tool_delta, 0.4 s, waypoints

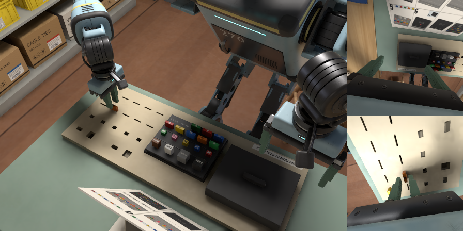R -223 762 707, 0 100 0, -52 0 -85, 20. L 210 533 327, 0 100 0, -79 0 62, 110. Camera 819, -2 76 64, 100 3 0

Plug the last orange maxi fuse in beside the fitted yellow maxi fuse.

R501500518501500500494 L500500500
